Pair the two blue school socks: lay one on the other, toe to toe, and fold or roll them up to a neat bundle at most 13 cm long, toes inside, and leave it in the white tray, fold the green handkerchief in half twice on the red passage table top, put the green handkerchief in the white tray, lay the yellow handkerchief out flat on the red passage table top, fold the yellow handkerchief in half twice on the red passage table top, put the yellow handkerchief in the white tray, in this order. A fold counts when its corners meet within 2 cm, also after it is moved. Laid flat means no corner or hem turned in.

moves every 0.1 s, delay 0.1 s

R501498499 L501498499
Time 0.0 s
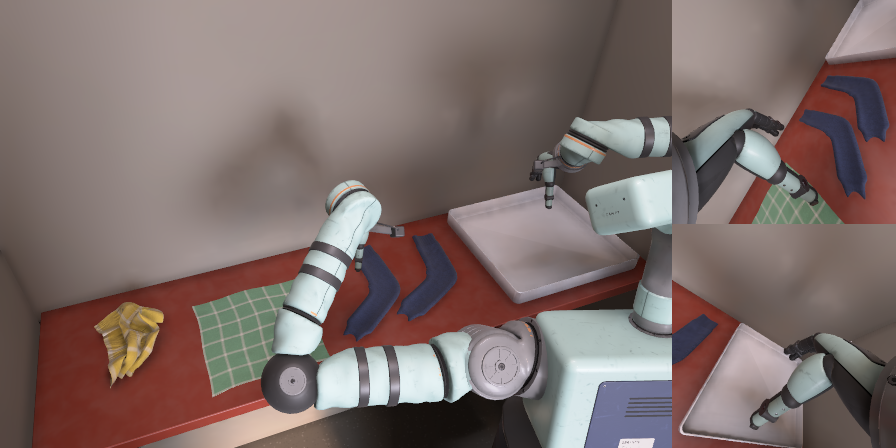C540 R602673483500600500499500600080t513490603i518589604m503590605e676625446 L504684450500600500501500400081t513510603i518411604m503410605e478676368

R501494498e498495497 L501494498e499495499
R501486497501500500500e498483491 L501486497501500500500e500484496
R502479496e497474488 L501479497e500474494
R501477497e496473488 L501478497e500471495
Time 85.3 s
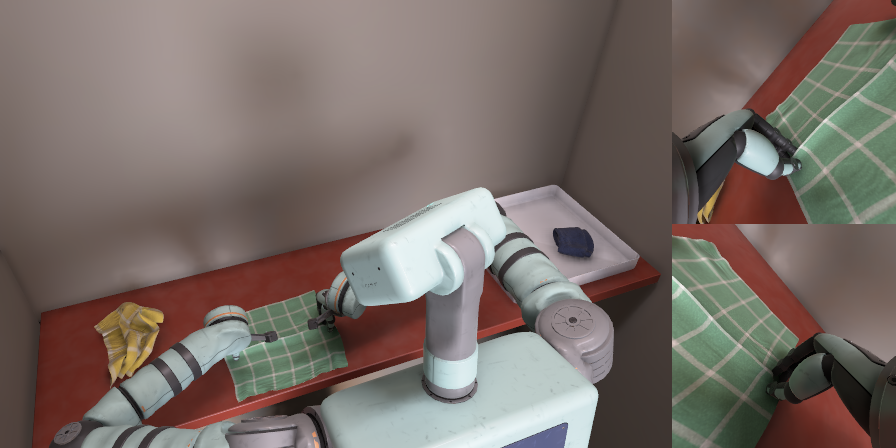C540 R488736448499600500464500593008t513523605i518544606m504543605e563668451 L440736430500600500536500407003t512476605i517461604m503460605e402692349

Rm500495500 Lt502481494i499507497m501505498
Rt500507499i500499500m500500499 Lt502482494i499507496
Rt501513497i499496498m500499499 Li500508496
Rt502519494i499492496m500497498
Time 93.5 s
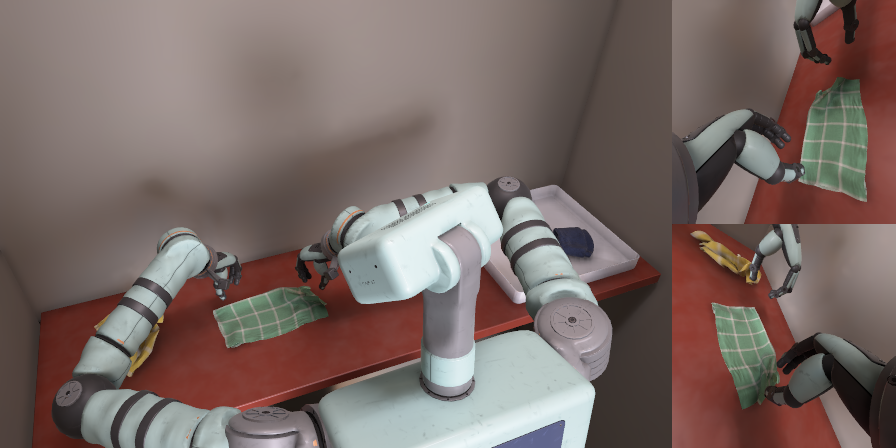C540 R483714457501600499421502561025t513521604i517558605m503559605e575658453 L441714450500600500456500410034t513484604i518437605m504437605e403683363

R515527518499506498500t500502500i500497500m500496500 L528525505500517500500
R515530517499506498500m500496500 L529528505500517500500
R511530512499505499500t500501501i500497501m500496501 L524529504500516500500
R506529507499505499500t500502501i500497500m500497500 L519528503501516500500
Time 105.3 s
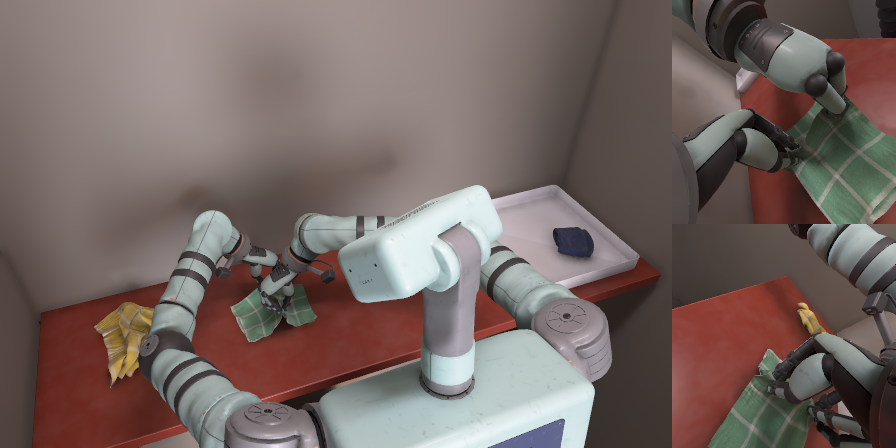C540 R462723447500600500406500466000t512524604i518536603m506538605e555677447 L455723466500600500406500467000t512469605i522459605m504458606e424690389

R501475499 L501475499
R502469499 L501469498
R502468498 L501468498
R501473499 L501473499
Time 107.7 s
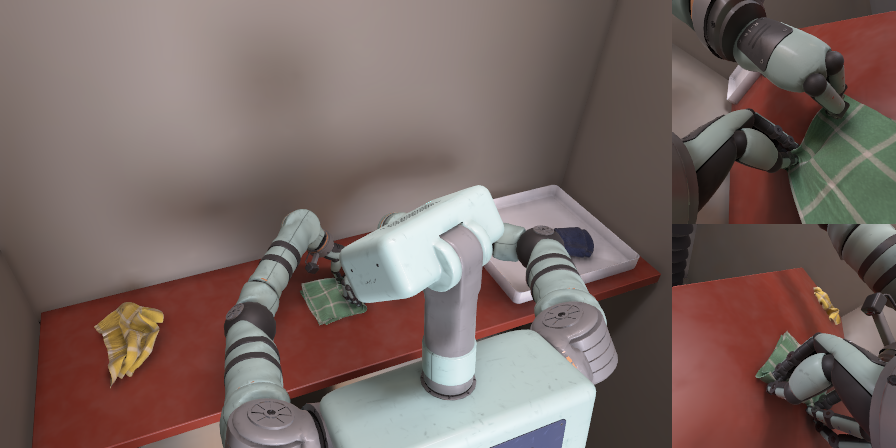C540 R505735462500600500406500466000t512524604i518536603m506538605e595685450 L498736481500600500406500467000t512469605i522459605m504458606e456691406

Ri498494497m498495498 Lt503481493i495509496
Rt501511497i500501500m498502499 Lt502489496i495502499m500500499
Rt501503499i500513502m498512500 Lt501502499i497493501m500491500
Rt501498500i499517502m499518500 Lt501509500i498486500m500486500
Rt501496501i499520502m499517501 Lt501511500i499486499m500487499
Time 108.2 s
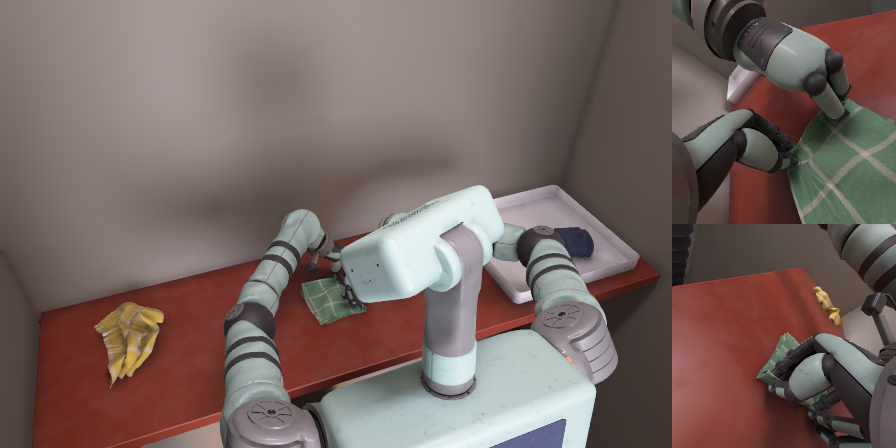C540 R505736462500600500406500466007t513526604i519545604m504547605e595685450 L498736481500600500406500467006t512470604i518453606m504451605e456691406

Rt500495501i499513501 Lm500492500
Ri499506500m500504500 Lt500504500i500496500m500497500
Rt500499500 Lt500501500
L500497498
R500496499 L500492498
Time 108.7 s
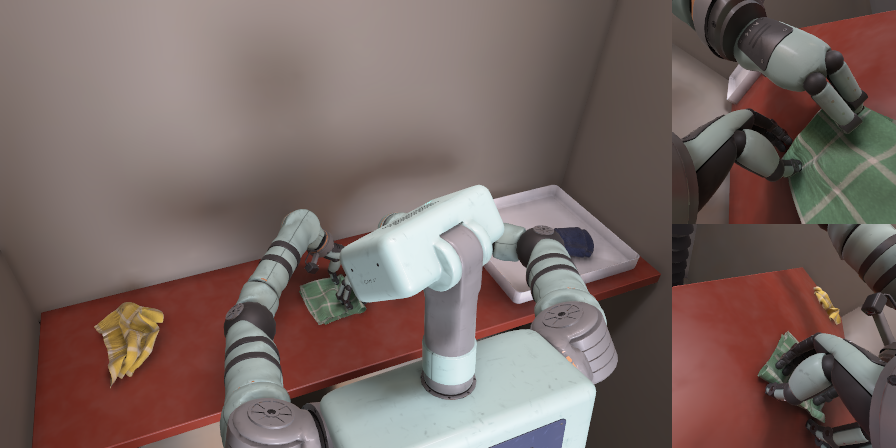C540 R505736462500600500406500466022t513522605i518557605m503557605e595685450 L498736481500600500406500467023t513478604i518443605m504443605e456691406

R500493499 L499487498
R499492498 L499484498500499500500
R499492498500503500500 L498481497500498500500
R500491499500510500500 L495479494500495500500
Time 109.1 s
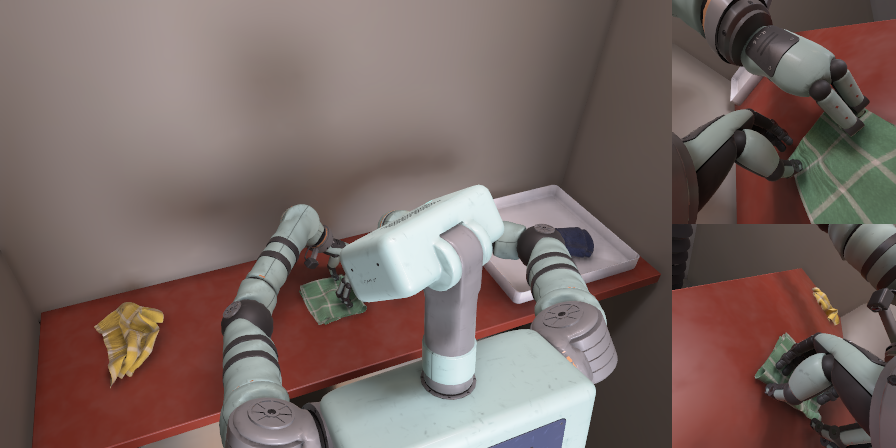C540 R505733462500600500406500467022t513522605i517557605m503557605e595683450 L498730481500600500406500466023t513478604i518443605m504443605e454688406

R500490500500516500500t500496500i500504500m500504500 L491479491500492500500
R499489499500518500500t500490500i500510500m500510500 L486481488500491500500
R498488499500518500500t500485500i500515500m500514500 L481483485500491500500
R497488500500518500500m500512500 L478488483500491499500
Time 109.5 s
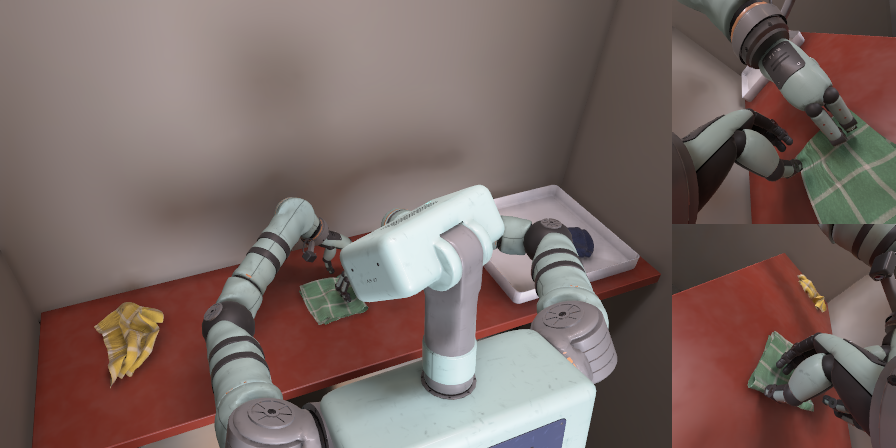C540 R505729463500600500400500490034t513516605i518563605m503563605e599679450 L493722477499600500411499455023t513478604i518443605m504443605e442688401

R497487500500518500500 L476492482500491499500
R496487501500518500500 L475493481500491500500
R495486502500518500500 L475494481499491500500
R494487502500518500500 L476495481499491500500
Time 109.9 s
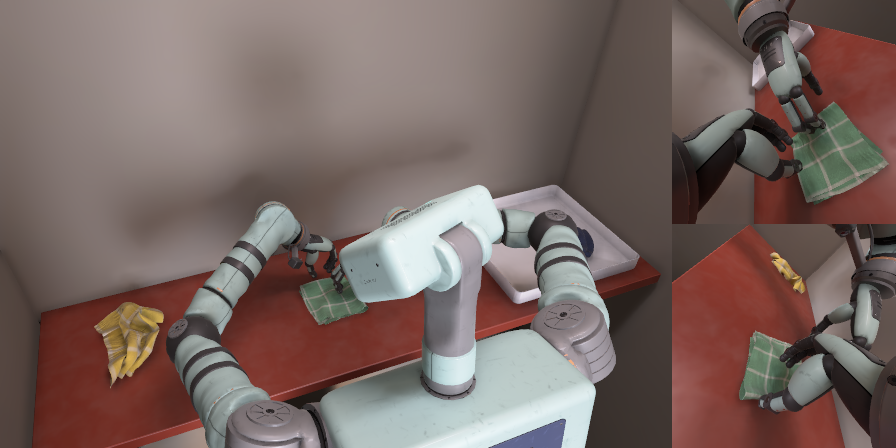C540 R503724464500600500402500522053t513506605i518572605m503573605e599674451 L481719469500600500419500441023t513478604i518443605m504443605e428690393

R493487503500518500500 L476494482500491500500
R492487503500518500500 L476494482500491500500
R491489504500518500500 L476495482499491500500
R490490504500518500500 L476494482499491500500
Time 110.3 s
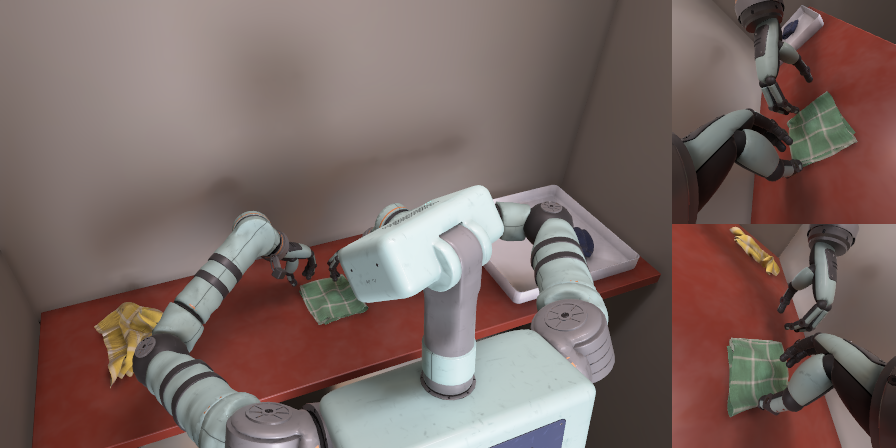C540 R500719465500600500411500545053t513506605i518572605m503573605e594670452 L471717462499600500428500431023t513478604i518443605m504443605e418689384

R491491504500518500500 L476494481500491500500
R492492503500518500500 L476494482500491500500
R492492504501518500500 L477494482500491500500
R492493504501518500500 L479495483500491500500
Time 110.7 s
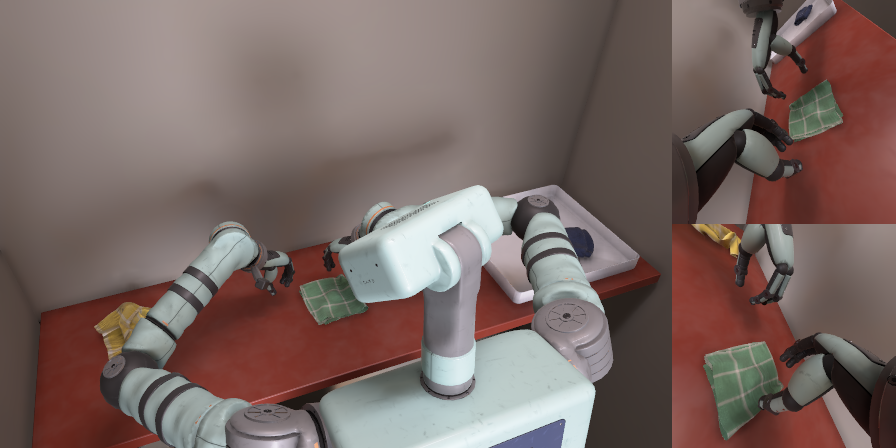C540 R496716468500600500427500568053t513506605i518572605m503573605e587667453 L460715454500600501438500421023t513478604i518443605m504443605e409687373

R493494503500518500500 L480495485499490500500
R494494503500518500500 L482495486499490500500
R495495503500518500500e481490499 L485495488500491500500
R495495502500518501500 L488496490500491500500
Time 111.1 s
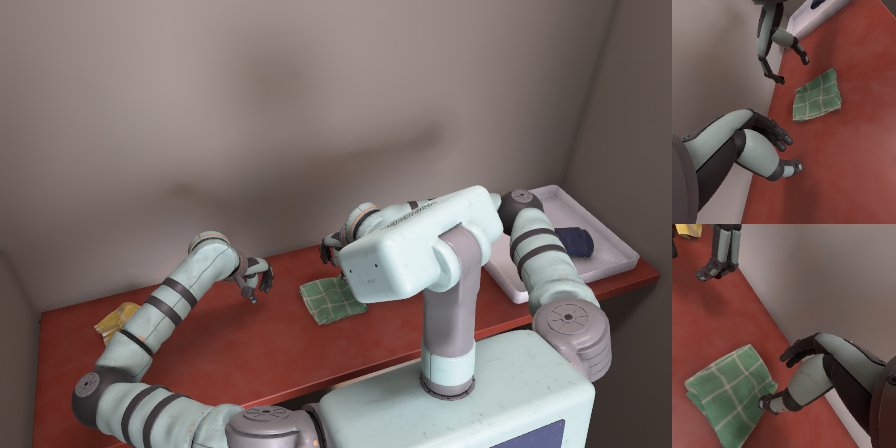C540 R492714470500600500448500586053t513506605i518572605m503573605e579663453 L451713448500600500451500413023t513478604i518443605m504443605e404684364

R497495501500516500500 L491497492500492500500
R499497500501509500500 L496498495
hold
hold
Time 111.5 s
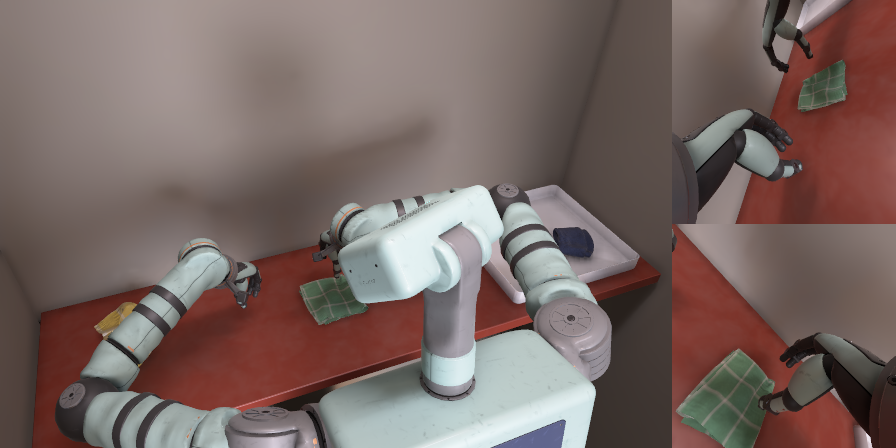C540 R491713470500600500465500594053t513506605i518572605m503573605e574661453 L448713445500600500459500409023t513478604i518443605m504443605e403683361

hold
hold
R500510501500498500500
R500524504
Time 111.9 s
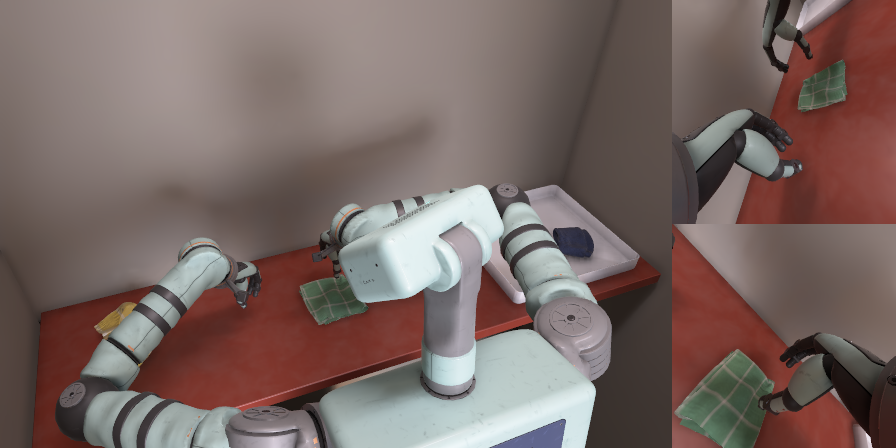C540 R491713471500600501464499593053t513506605i518572605m503573605e574662453 L448713445500600500458500409023t513478604i518443605m504443605e403683361

R500532506500498500500
R500536506500497500500
R500534503500497500500
R501529501500498500500
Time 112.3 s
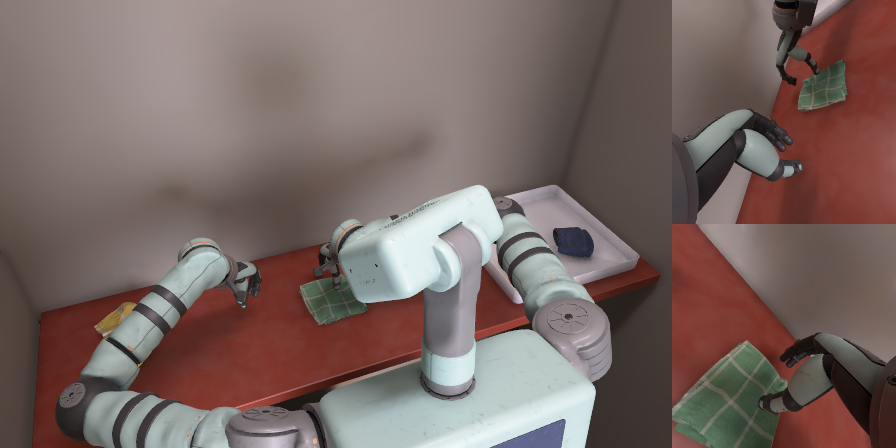C540 R490729473500600500461500592053t513506605i518572605m503573605e573673452 L448713445500600500458500409023t513478604i518443605m504443605e403683361

R501521500
R501514500500499501500
R502506500
R502505499
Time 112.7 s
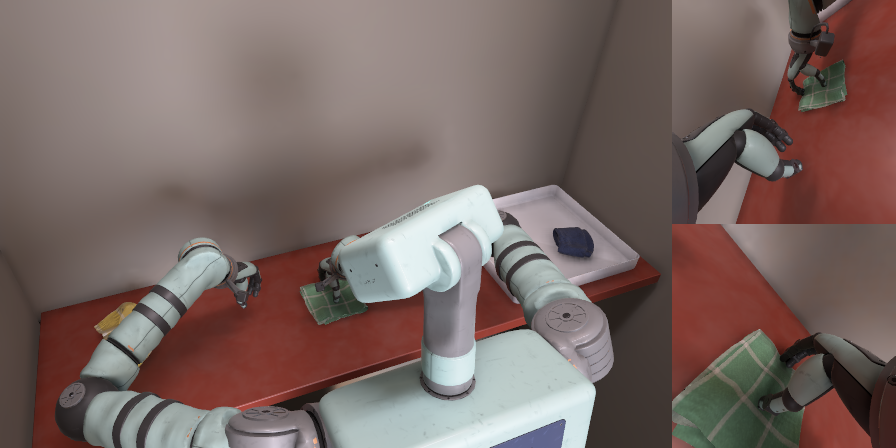C540 R490736473500600500459500591054t513506604i518572605m503572605e573677452 L448713445500600500458500409023t513478604i518443605m504443605e403683361

Rm500500501
hold
Rt500504500i500496500m500498501
Rt500506500i500494500m500495500
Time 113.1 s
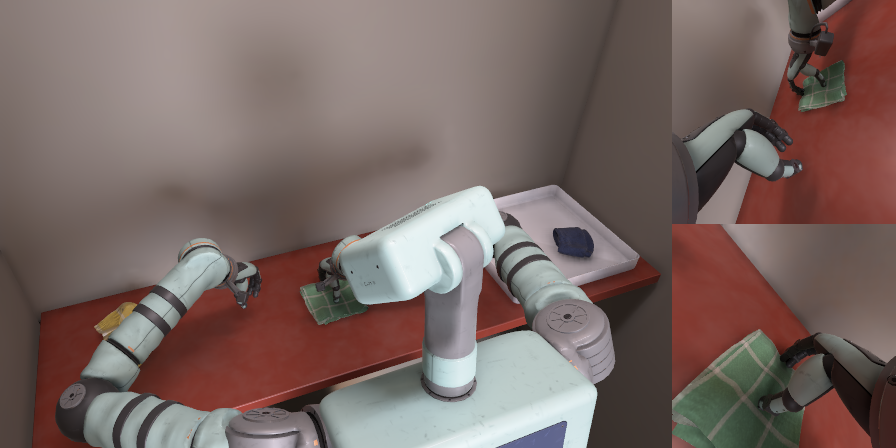C540 R490736474500600500459500591054t513506604i517572605m503572605e573677452 L448713445500600500458500409023t513478604i518443605m504443605e403683361

hold
Ri500494500
Ri500495500m500496501
Ri500495500m500496501
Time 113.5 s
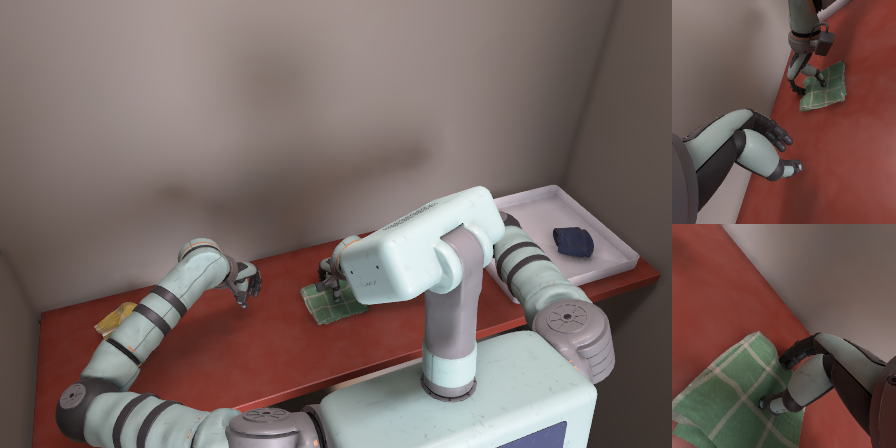C540 R490736473500600500459500591048t513506604i517567605m503568605e573677452 L448713445500600500458500409023t513478604i518443605m504443605e403683361

Rt500501500i500495500m500496500
Ri500495500m500496500
Rm500496500
Ri500496500m500496500
Ri500496500m500496500
Ri500496500
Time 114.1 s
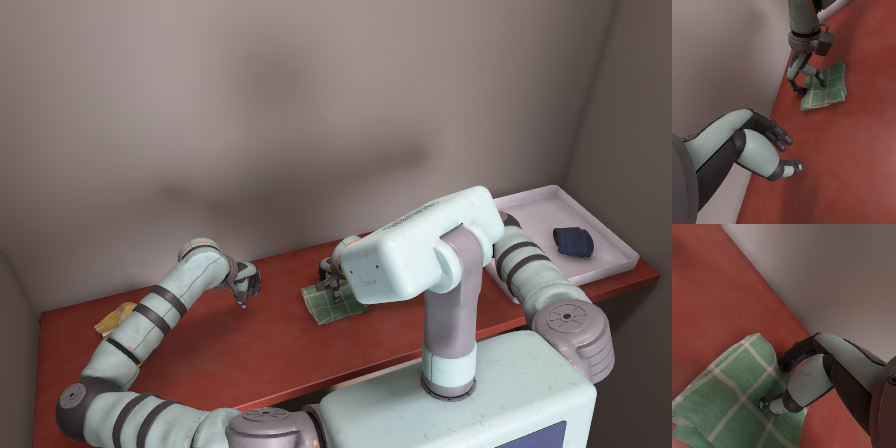C540 R490736474499600500459500591044t513506604i517562605m503562604e573677452 L448713445500600500458500409023t513478604i518443605m504443605e403683361

Ri500496500m500496501
Ri500496500
Ri500496500m500496500
Ri500496500m500496500
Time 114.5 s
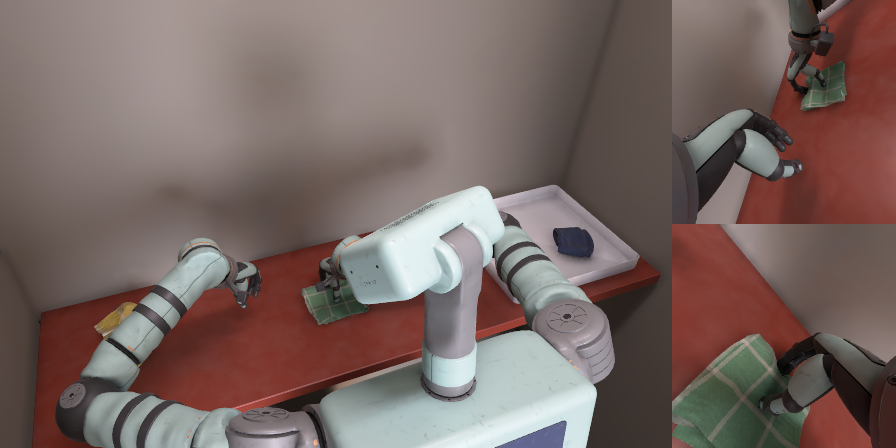C540 R490736474499600500459500591040t513506604i517559605m503558605e573677452 L448713445500600500458500409023t513478604i518443605m504443605e403683361

Ri500496500m500496500
Ri500496500m500496500
Ri500496500m500496500
Ri501496500m500496500
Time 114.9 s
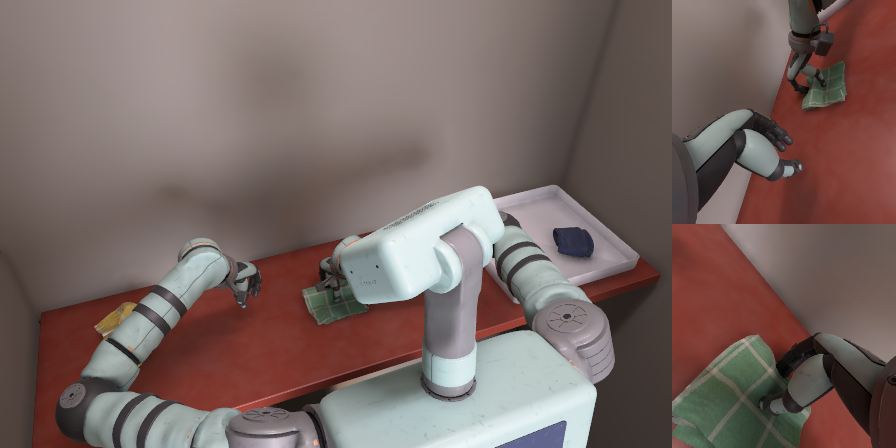C540 R490736474499600500459500591036t513506604i517556605m503554605e573677452 L448713445500600500458500409023t513478604i518443605m504443605e403683361

Ri501496500m500496500
Ri500496500m500496500
Ri500496500
Ri500496500m500496500
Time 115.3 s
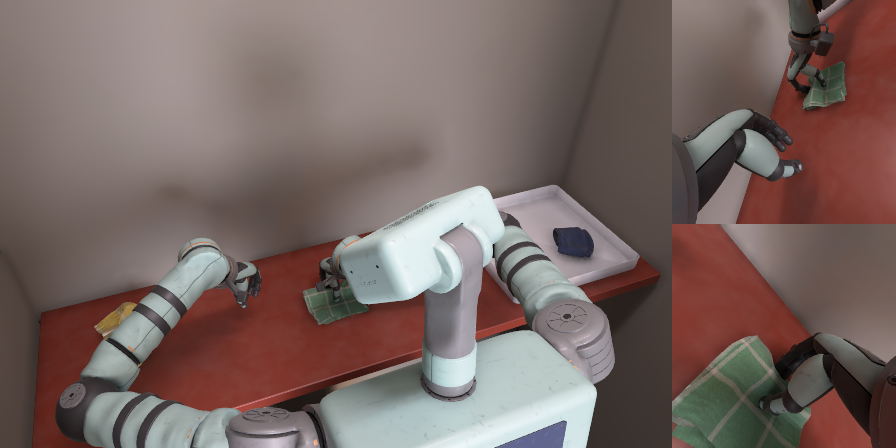C540 R490736474499600500459500591032t513506604i518551605m503549605e573677452 L448713445500600500458500409023t513478604i518443605m504443605e403683361

Rm500496501
Ri500496500
Ri500496500m500496500
Rm500496500
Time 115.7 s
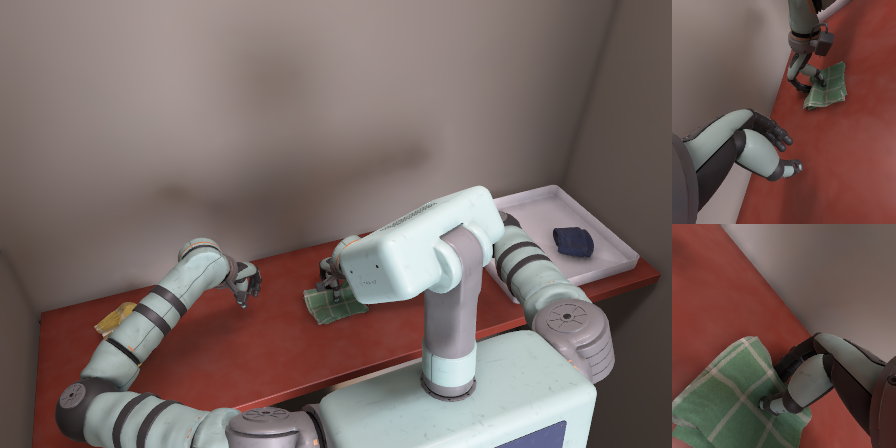C540 R490736474499600500459500591027t513506604i518547605m503545605e573677452 L448713445500600500458500409023t513478604i518443605m504443605e403683361

Ri500496500m500496500
Ri500496500m500496500
Rm500496501
Ri500497500
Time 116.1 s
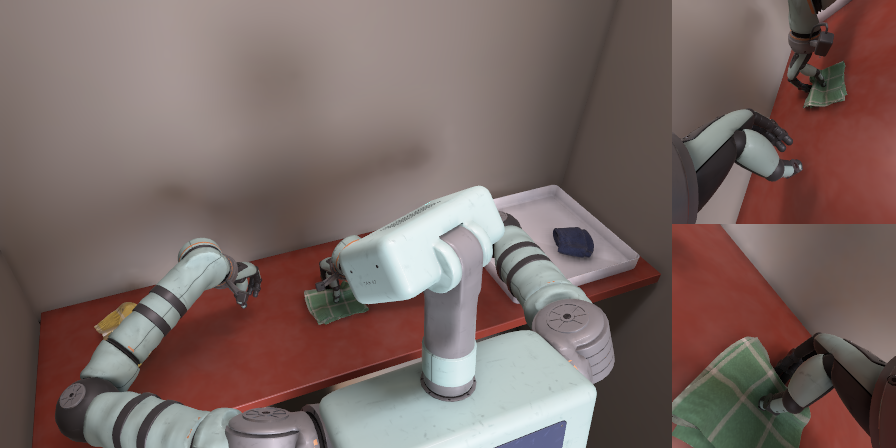C540 R490736474500600500459500591022t513506604i518542605m503540604e573677452 L448713445500600500458500409023t513478604i518443605m504443605e403683361

Ri500497500m500500501
Rt500508500i500501500
Rt501516499i500497498m500498499
Rt501523498i499493497m500495498
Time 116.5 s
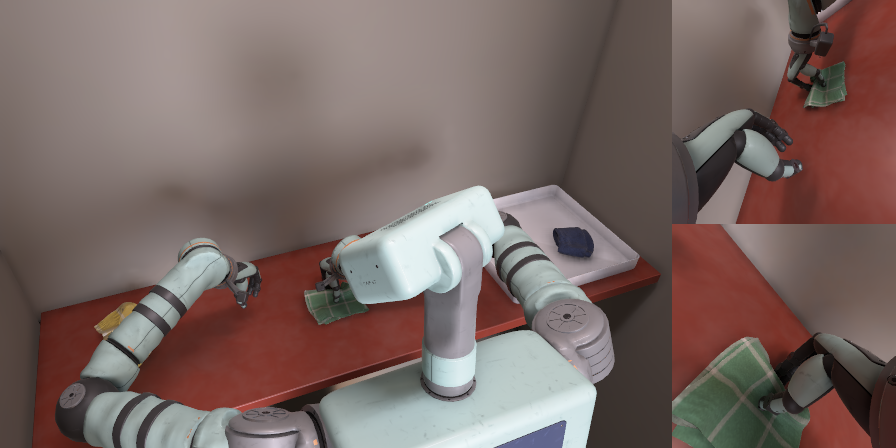C540 R490736473500600499459500591017t513508604i517537604m504538604e573677452 L448713445500600500458500409023t513478604i518443605m504443605e403683361

Rt502527495i499491495m501494497
Rt502525495i499492496
Rt502520495
Rt502518496
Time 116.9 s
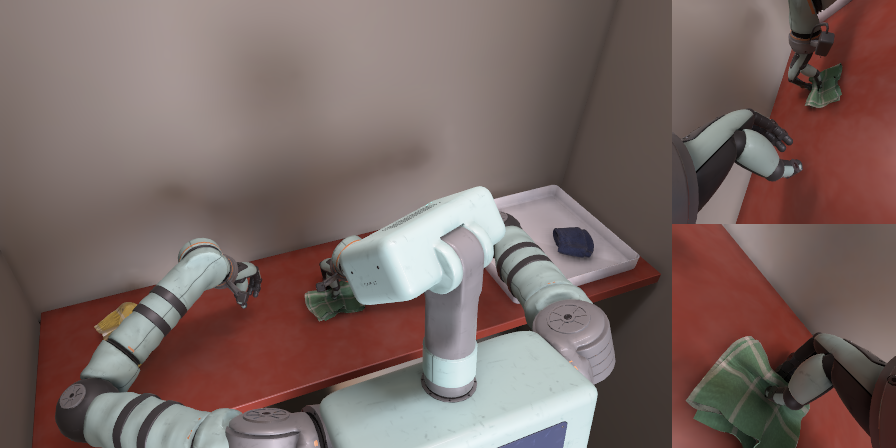C540 R490737473500600499459501591002t512519603i517533602m504534603e573677452 L448713445500600500458500409023t513478604i518443605m504443605e403683361

R502502500t502519496
R502496500
R502487500501500500500
R502475500t502519495
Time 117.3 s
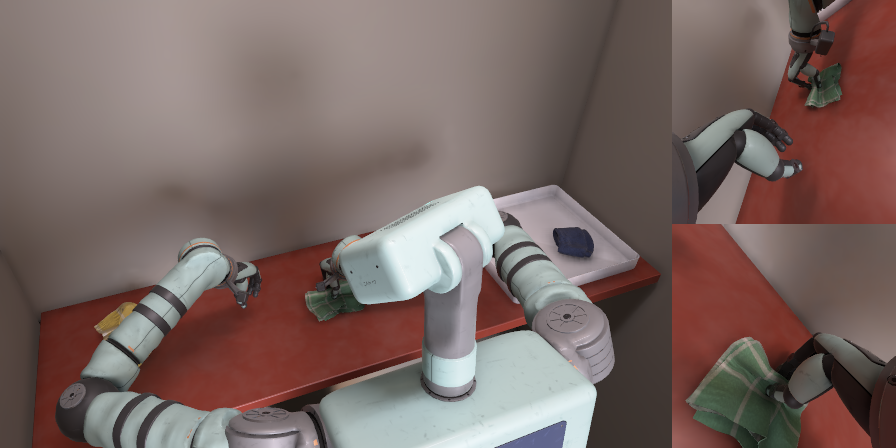C540 R490735474500600499459501591001t512521604i517534603m505535603e574676452 L448713445500600500458500409023t513478604i518443605m504443605e403683361

R503466499 L501498498
R507461499e506476503
R511460500e510474502
R514465501
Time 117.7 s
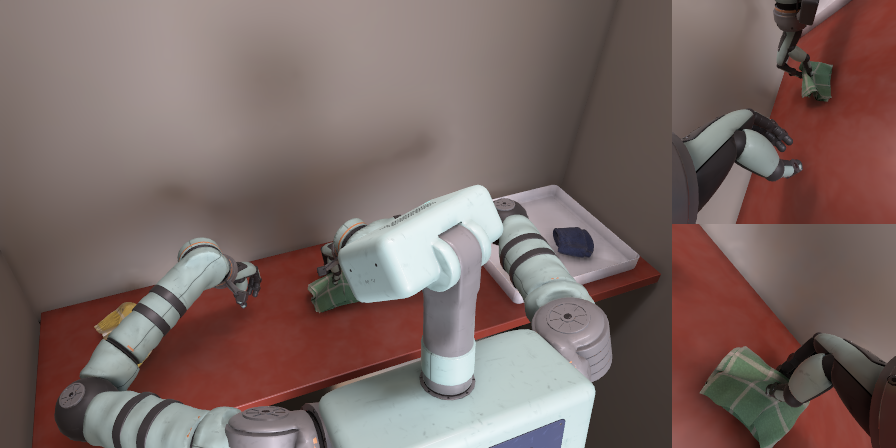C540 R493719474500600500459500591001t512521604i517535603m505535603e577665453 L448713445500600500458500409023t513478604i518443605m504443605e403683361

R515471502
R510483500
hold
hold
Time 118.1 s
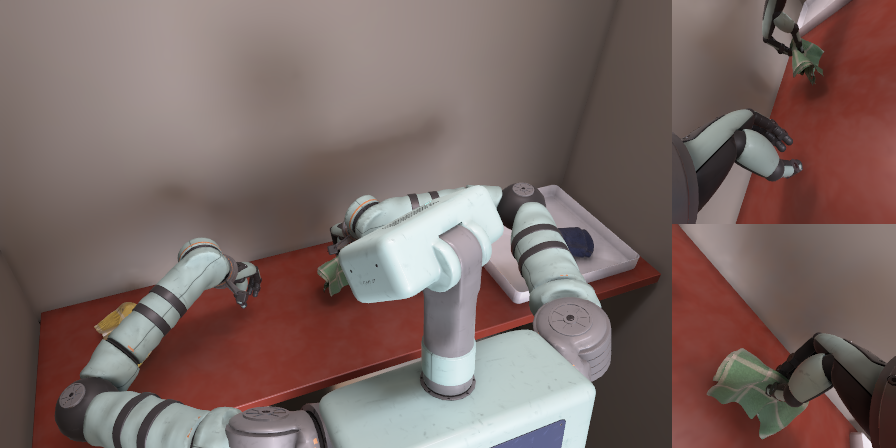C540 R497711474500600500459500591001t512521604i517535603m505535603e582661453 L448713445500600500458500409023t513478604i518443605m504443605e403683361

hold
hold
hold
hold
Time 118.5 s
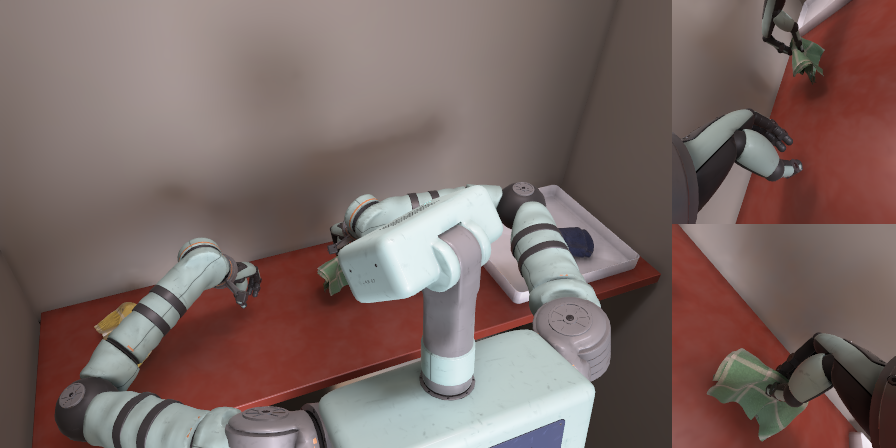C540 R496711474500600500459500591001t512521604i517535603m505535603e581661453 L448713445500600500458500409023t513478604i518443605m504443605e403683361

hold
hold
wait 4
R516497504 L500498503500501500500t500502500i500498500m500498500
R533497508500501500500 L498497506500503500500
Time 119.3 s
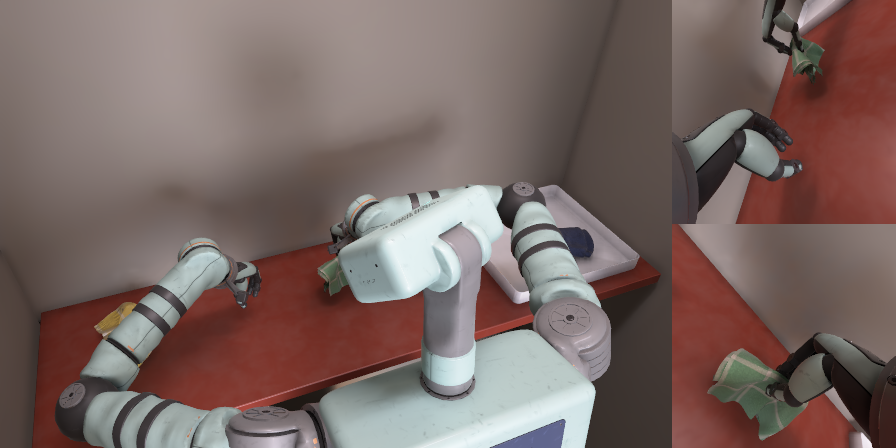C540 R499711475500600500459500591001t512521604i517535603m505535603e584660453 L447713446500600500458500409023t513478604i518443605m504443605e403683362

R544497510 L498496508500504500500
R549496511500501500500 L498496509500504500500
R551495512 L497496510500503501500
R551495512500501500500 L496496511500503501500
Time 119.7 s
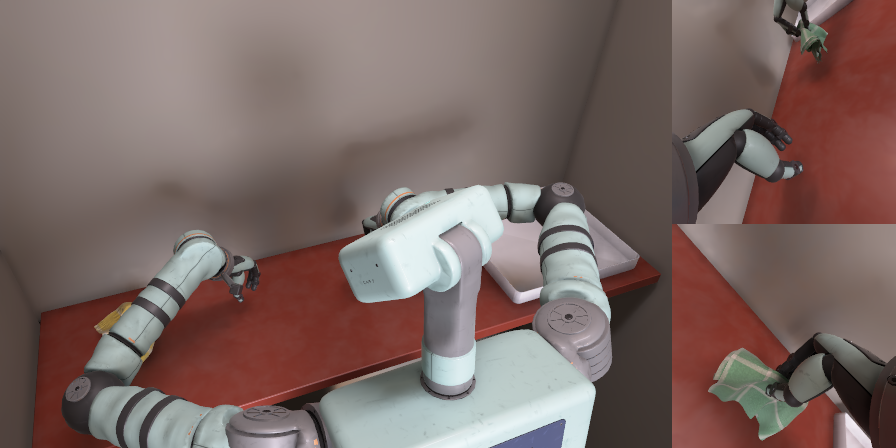C540 R520710480500600500460500592001t512521604i517535603m505535603e604659450 L446712450500600500453500412026t512480604i518441605m504441605e404683365

R551496512 L495496512500504500500
R552496512 L495496512501504500500
R552496513500501499500 L495496513501504500500
R551496512 L494495514500504500500
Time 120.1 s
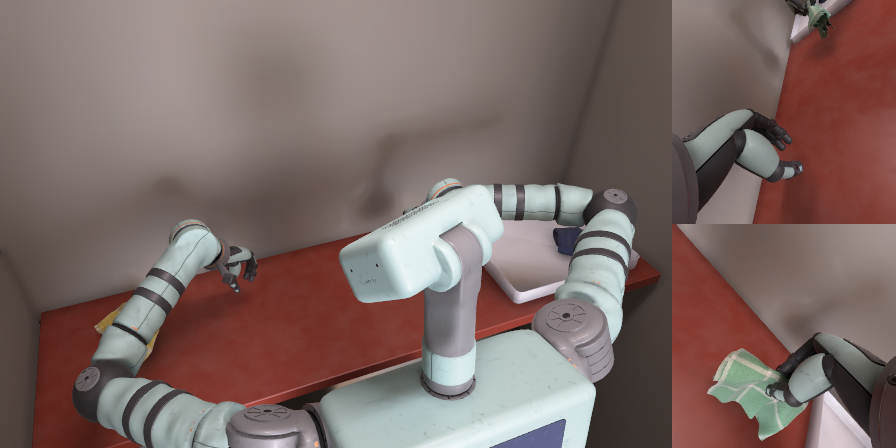C540 R543709486500600500461499592001t512521604i517535603m505535603e623657440 L443711456500600500447500415026t512480604i518441605m504441605e407683370

R551495512499501500500 L494495515500503500500
R551495512 L494495515500503501500
R551496512500501500500 L494495515501504501500
R551496513 L494495514501504500500
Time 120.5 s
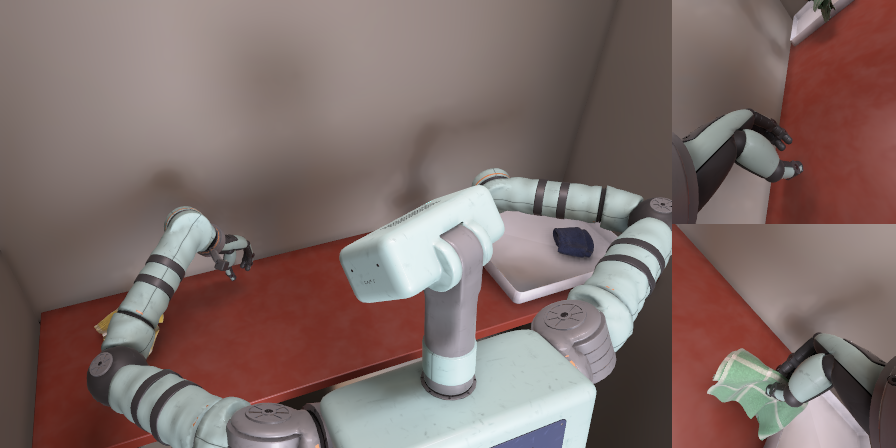C540 R566707492499600500462500593001t512521604i517535603m505535603e636653429 L441709463500600500442500418026t512480604i518441605m504441605e410682376

R551497513500501499500 L494495512500503500500
R551497513500502499500 L495495512500503500500
R550497514 L495496511500504500500
R549499515 L495496510501504500500
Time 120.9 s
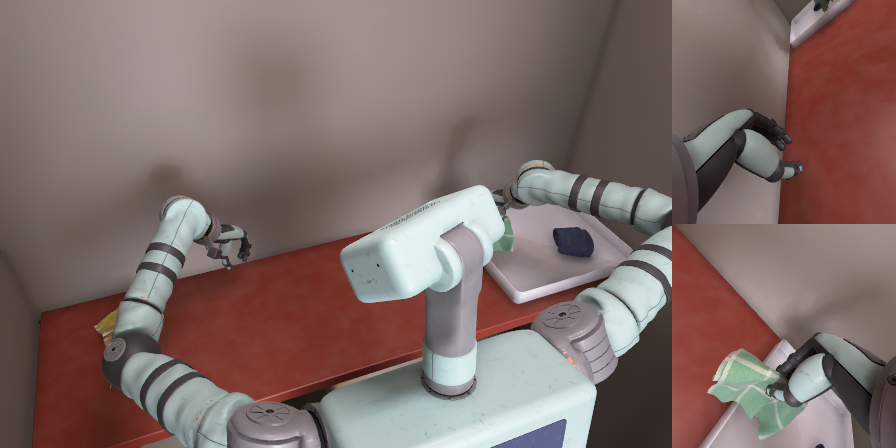C540 R589706498500600500464500593001t512521604i517535603m505535603e643650419 L438708469500600499438500422026t512480604i518441605m504441605e414681382

R547503518 L496497509
R541506522 L496496508500501501500
R526513525501501499500 L496497507500501501500
R509519525e487513522 L497497506
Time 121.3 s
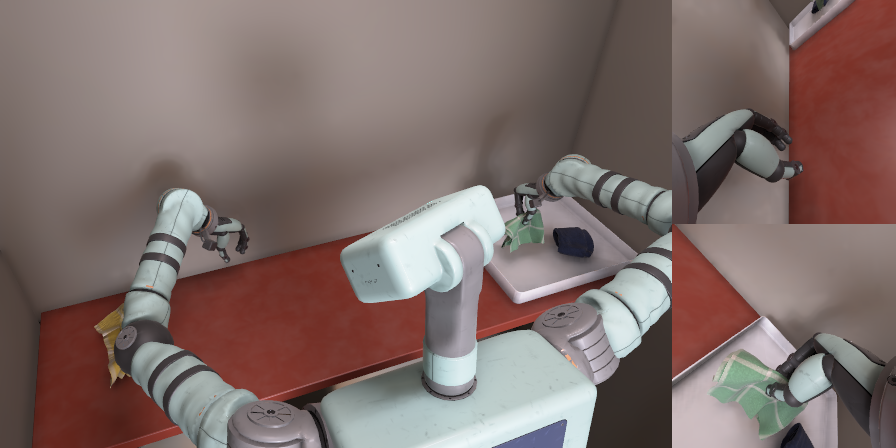C540 R606710509499600500465500594001t512521604i517535603m505535603e643652420 L437707474500600500435499424026t512480604i518441605m504441605e418679387

R498520522e486516523
R492519519e485518522
R491521518e484519521
R491520518e482519522 L499498498
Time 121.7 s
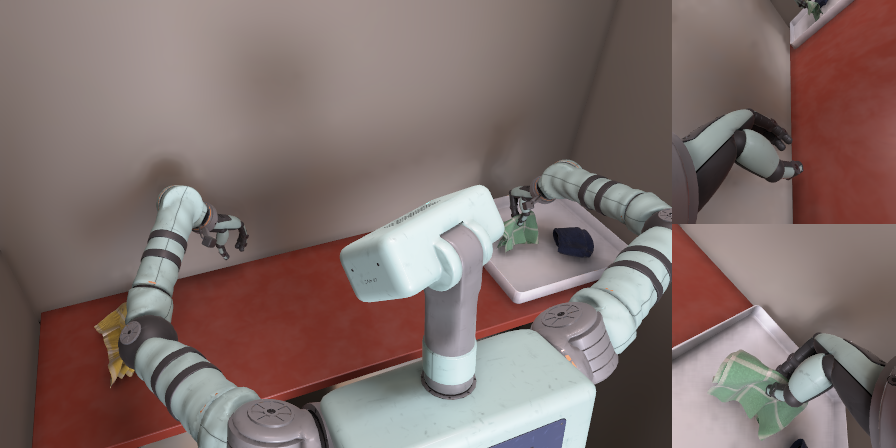C540 R604720519500600500465500594001t512521604i517535603m505535603e637659429 L436706475499600500435499424026t512480604i518441605m504441605e418679387

R491521518
R491522518
R491521517500500500500
R492518515
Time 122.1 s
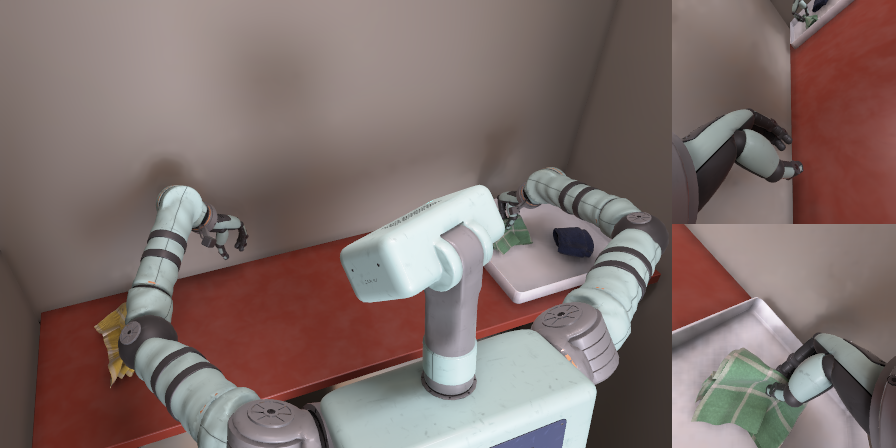C540 R601731527500600499465501594001t512521604i517535603m505535603e629668437 L436707475499600500435499424026t512480604i518441605m504441605e418679387

R494514511
R496510507
R497505503
hold
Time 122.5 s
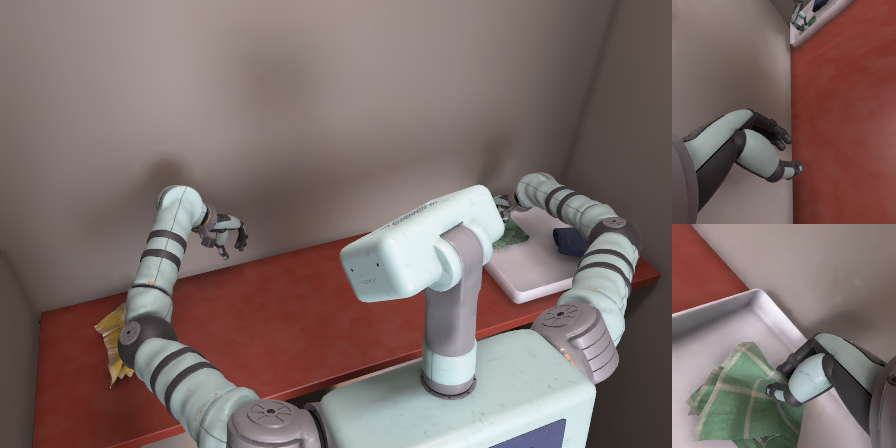C540 R599735531500600499465500594001t512521604i517535603m505536604e624672441 L436706474499600500435500424026t512480604i518441605m504441605e418679387

hold
hold
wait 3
L500498500
hold
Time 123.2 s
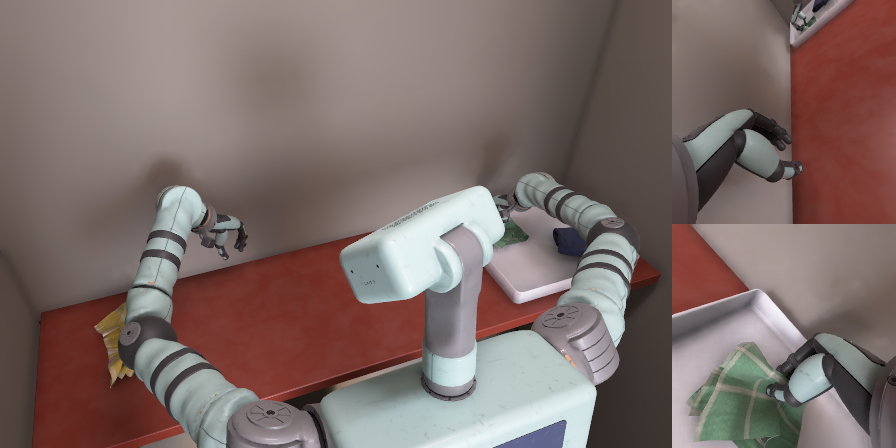C540 R599735531500600500465500594001t512521604i517535603m505536604e623673441 L436707474500600500435500424026t512480604i518441605m504441605e419679388

hold
hold
Rt502515496i499495497m499498499
Rt501503499i501512503m499512502
Rt501490501i501530504m500532504
